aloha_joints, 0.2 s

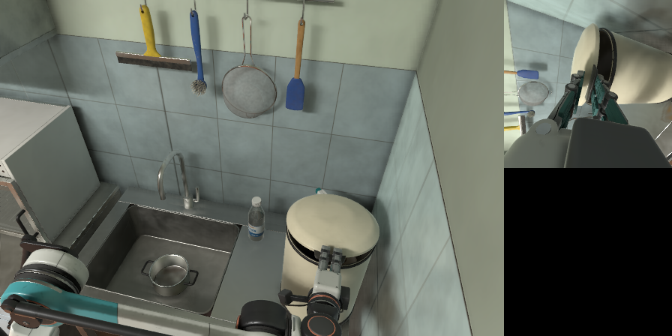R joints 53 28 102 71 81 2, 654 -424 404, 84 44 -32, -27 -17 -95, 22. Torso joints 13. Camera 153 -650 1130, 55 53 -65, 70 -72 0
[0.916, 0.491, 1.785, 1.246, 1.407, 0.031, 0.18, 0.013]

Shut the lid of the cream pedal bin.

[0.929, 0.544, 1.876, 1.292, 1.465, 0.027, 0.18, 0.013]
